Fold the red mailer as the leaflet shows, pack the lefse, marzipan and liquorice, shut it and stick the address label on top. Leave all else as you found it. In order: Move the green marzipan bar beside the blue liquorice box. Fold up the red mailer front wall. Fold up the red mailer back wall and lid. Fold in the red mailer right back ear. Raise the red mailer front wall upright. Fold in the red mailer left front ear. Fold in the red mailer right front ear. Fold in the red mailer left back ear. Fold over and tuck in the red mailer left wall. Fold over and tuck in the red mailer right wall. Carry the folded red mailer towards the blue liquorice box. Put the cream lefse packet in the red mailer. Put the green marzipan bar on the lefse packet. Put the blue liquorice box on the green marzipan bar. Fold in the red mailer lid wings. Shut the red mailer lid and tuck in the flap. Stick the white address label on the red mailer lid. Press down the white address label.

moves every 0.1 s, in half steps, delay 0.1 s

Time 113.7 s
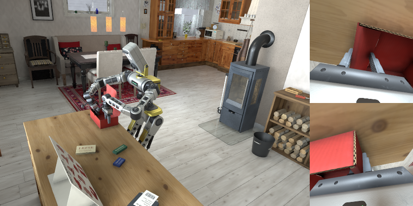C524 R383739710531592522445499583009e375684769 L414732664504600501445501583048e474690629

L503522493523498471490e478480504
L505512493521500471484e477480507
L503504493519500474490e473480509
L504502491514500479490
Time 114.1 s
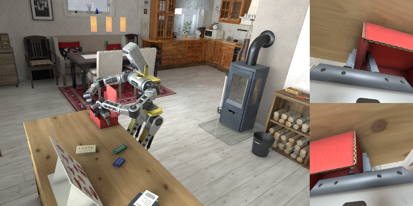C524 R383739710532592522445499584009e375683769 L416735662524596516445500583029e470686629

L506502489508500486490e492488502
L508500488501498494490e497482494
L506500489499498496490e501482494
L504498491497498496490e499486496
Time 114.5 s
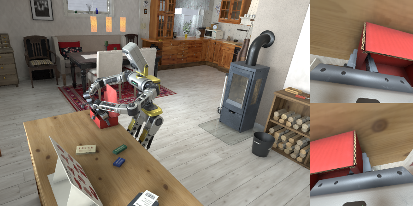C524 R384739710532592521445499584009e375684769 L416735661533592524445498584024e468683630

L503498493497498494490e496486499
L503500495497500496490
L501500496498500498491
L500500498498498498492
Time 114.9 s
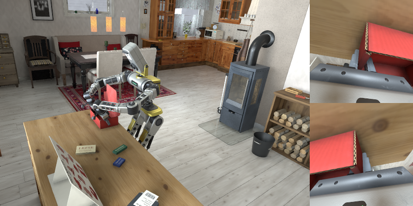C524 R384739709532592521445500584009e375684769 L417735661533591524445498584016e468680629

L500500498497498496493
L498502500498500498494
hold
L496512503
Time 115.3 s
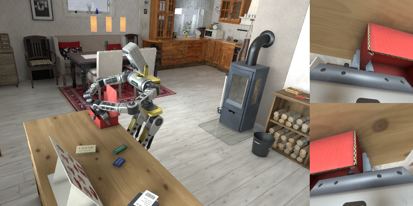C524 R384739709532592522445499584009e375684769 L417735660534591523445500583009e468680629

L496520503
L496530503500498500509
L496540503
L497546505502498500500
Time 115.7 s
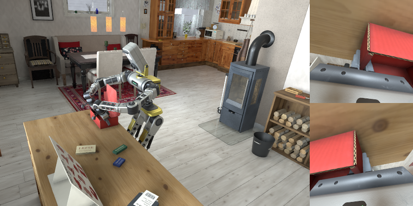C524 R384739709532592521445499584009e375684769 L417735660534592522445501584010e468680629

L499534504
L499536504
L501538506
hold
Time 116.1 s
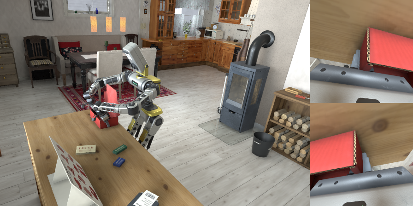C524 R384739710532592521445499584009e375684769 L417739660531593520445500583010e468682629

hold
hold
L505518505508500490510
R503506504 L505506503508502490495
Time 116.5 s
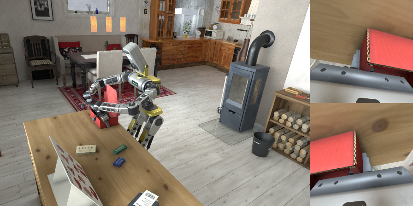C524 R384739710532592521445499584009e375684769 L416739659530593520445500583010e468682629

L505502503506502491491
L503504504504500491491
R503508504501500496500
hold
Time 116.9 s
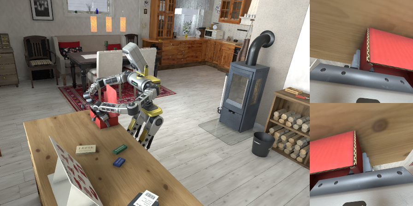C524 R384738710533592522445500584009e375684769 L417739660532592521445500584009e468682629

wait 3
R503506504
R503500504 L502500502
R503490504 L502488502
R502468502 L502466502
R500446500e490456500 L500446500
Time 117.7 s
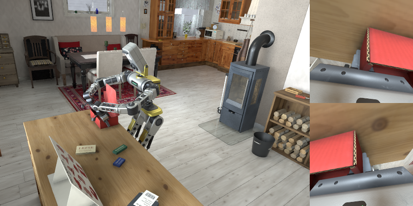C524 R384738710535591522446500584009e375684769 L417738660534592522446500584009e468681629

R500444500e490452500 L500444500e499466494
R500454498e494462501 L500454500e495462495
R500474500e496478501 L500474500e499472496
Le496492501
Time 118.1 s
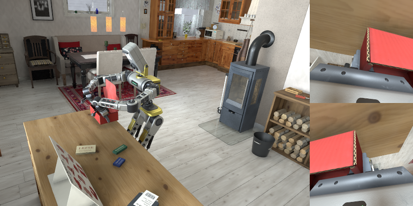C524 R384727710535591522445500584009e373675770 L417727660534592522446500584009e468675628

hold
hold
hold
hold
B500500502
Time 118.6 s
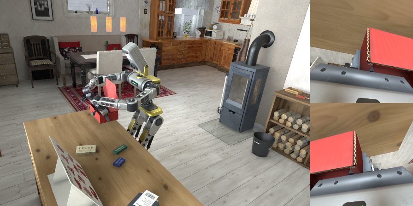C524 R384726710535591522446500584009e373674770 L417726660534592522446500584009e468674628

B499500508
B497500516
B495500525
R502500498 B494500533
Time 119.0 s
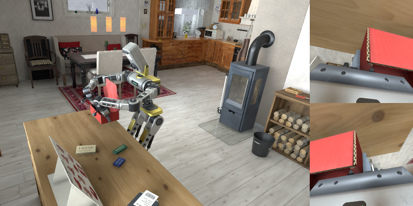C524 R386726707534591523443500582009e373674767 L420726658533591523443500582009e471674628

L502500500 B493500541
L502500500 B491500549
B490499556
B489499562
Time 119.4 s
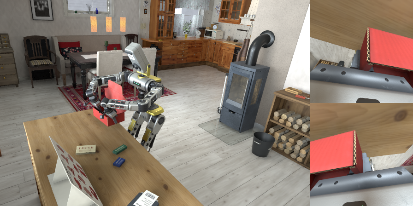C524 R395726696531591528432500574009e374674755 L435726652530591527432500574009e487674628

B489499567
L502500500 B488499571
R502500498 B487499575
B486499579
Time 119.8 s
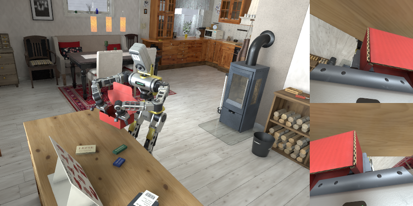C524 R410726681524591533419500558009e377674735 L459726646523591533419500558009e514674634

B486499581
B486499582
B486499582
B486499582
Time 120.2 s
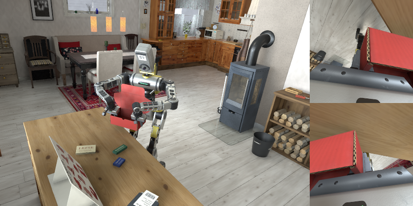C524 R433726668515591538407500536009e387674713 L488726646515592538407500537009e545674648

B486499580
B486499578
B487499574
B488499570
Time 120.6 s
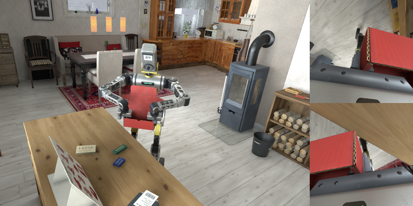C524 R457726661506591541401500513009e402674694 L516726654505592540401500513009e571674669

B489500565
L498498500 B490500559
B491500552
R498500500 B492499546
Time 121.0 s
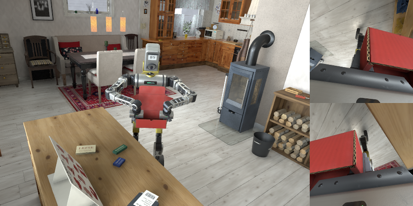C524 R477726660498591541400500494009e418674681 L537726664498592540400500494009e588674690

B493499538
B495500530
B496500522
R500500498 L500500498 B498500513
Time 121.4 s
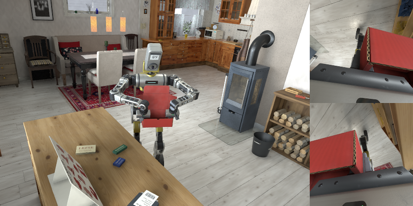C524 R488726661493591541401500483009e428674675 L547726671493592540401500484009e596673704

R498500500 L498500498 B500500505
B504500504
B511500510
R502500498498498500500 B519500517
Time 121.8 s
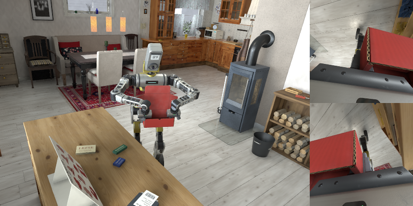C524 R490726660493591540402500481009e430674673 L549726671493592539402500482009e597674706

B527501524
B534501530
R502500500 B540501536
B546502541
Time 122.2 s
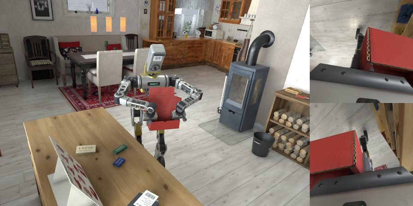C524 R501726648489591540404500474009e440674658 L559726663490592539403500474009e604674703

L500500500 B552502546
B557503550
B561503554
L500500502 B565504558
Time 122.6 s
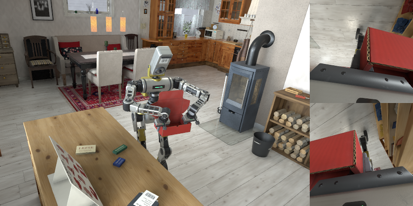C524 R525726627484591538408500460009e461674630 L580726651484592537408500460009e617674696

B568504561
B570504562
B571504563
B571504564
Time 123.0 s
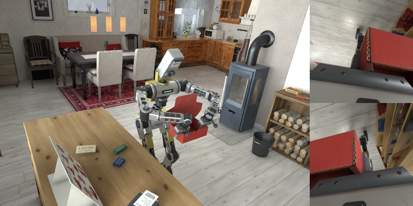C524 R559726606477591534417500444009e495674597 L608726639477592533417500444009e637674691

B571504564
B570504562
B568504560
B565504558
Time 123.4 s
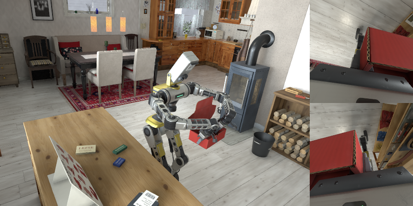C524 R598726591471591529430500429009e537674570 L640726633471592528429500429009e658674690

R500500502 B562503555
B558503552
B553502547
B547502542
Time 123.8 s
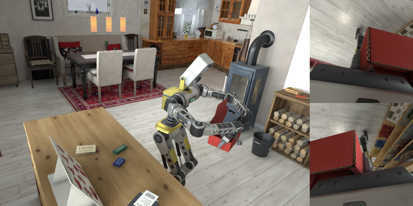C524 R633726584466591524442500418009e577674554 L667726633467592523442500419009e676674692

B541501536
B534501531
B528501525
R498498500498500498500 B521500518
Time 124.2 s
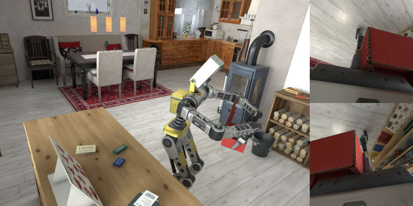C524 R656726583464591520451500413009e605674546 L685726635465591520451500413009e689674695

R498500498 L500498498 B513500511
B505500505
B501500499
B501500493
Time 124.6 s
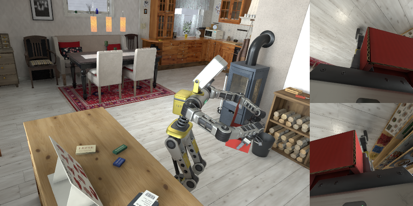C524 R662726583464591519453500412009e615674544 L690726636464592519453500412009e693673696

B504500486
B506500480
B507500475
L498500498 B508500470
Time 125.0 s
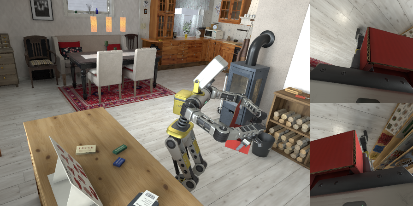C524 R660726578465591521449500414009e612674542 L690726630466592520449500414009e695673691

B510499465
R500500498 L500500498 B511499459
B512500454
B513500449
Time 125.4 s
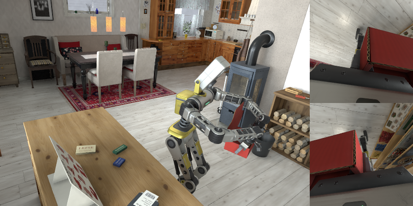C524 R654726568467591525440500420009e603674538 L690726615468592524439500420009e702674677

B515499445
B516499440
B517499436
B518499432
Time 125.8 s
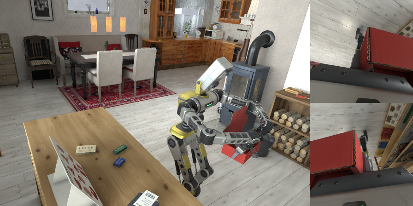C524 R643726553472591530427500432009e589674533 L687726594473592530427500432009e709674653

L500500500503498504500 B519499429
B520499426
B520498423
R498500500 L498498500 B521498421
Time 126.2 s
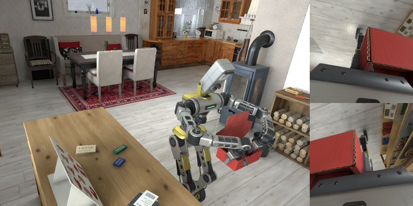C524 R626726538479591536414500449009e569674530 L678726568479591535414500450009e712674622

B521498419
B522499417
B522498416
B523498415
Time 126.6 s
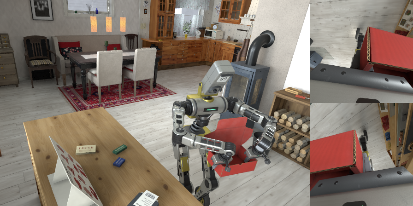C524 R603726525488591540404500472009e546674531 L661726542488591539404500472009e707674586

B523498414
B523499414
B522498414
B522498415
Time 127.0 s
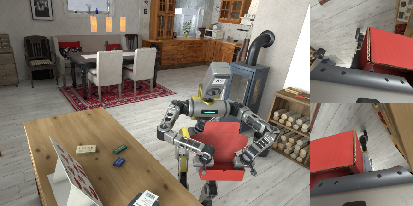C524 R577726519499591541400500498009e524674539 L637726520499591541400500498009e693674550

B522498416
B522499418
B521499419
B521498421
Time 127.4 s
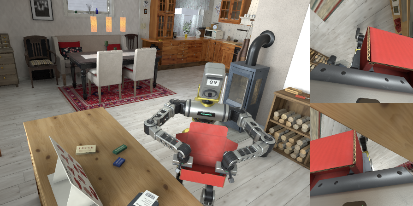C524 R551726519509591540403500523009e504674552 L609726505509591540403500523009e671674520

R500500500496500501500 B520498424
L498500500502498500500 B519499428
R500500500498498500500 B518499431
B518499434
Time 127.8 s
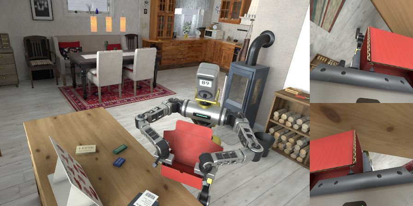C524 R528726525518591537410500545009e489674569 L581726498518591536411500545009e644674499

L500500500 B517499437
B515499442
R502500500 B514499447
B513500451
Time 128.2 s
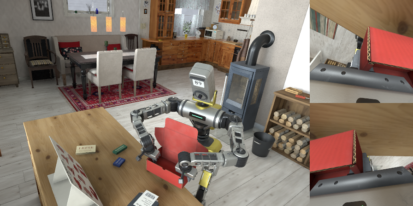C524 R510726533525591533420500560009e480674584 L558726497524591533420500560009e619674486

L500498500502498500500 B512500456
B510500461
B509499466
B507499472
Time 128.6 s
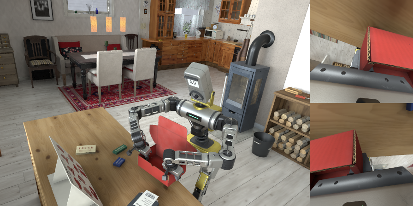C524 R499726541529591529428500570009e476674596 L542726499529591529429500570009e600674480

R500500498 L500500500 B506500478
L502500500 B504500483
R502500498 B503500489
R502500500 L502498500502498500500 B502500495
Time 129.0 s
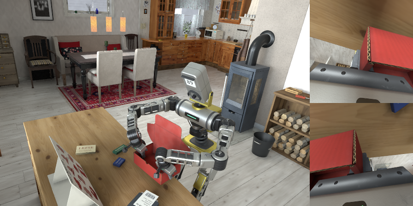C524 R494726545531591527433500574009e474674602 L534726501530591528433500574009e590674478

hold
hold
hold
hold
R490524500498502500500 L487524496502500500500
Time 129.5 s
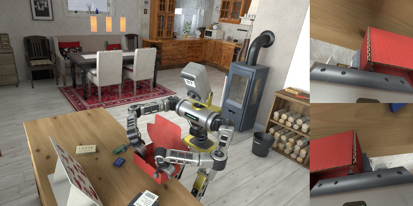C524 R494726545531591527433500574009e474674603 L534726501530591527433500575009e589674477

R480548500 L475546495
R480556500498502500500 L475554495502500500500
R485548499498504502500 L482546493500500500500
R492534500 L489534496500500500500
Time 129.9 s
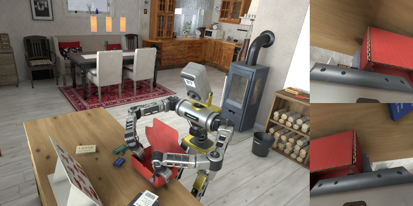C524 R491733545532591527435501576009e474677603 L530734500531591527435500576009e585677480

R494524499 L493522497
R498514500 L498512498
R500510500500500500500 L500508500
hold
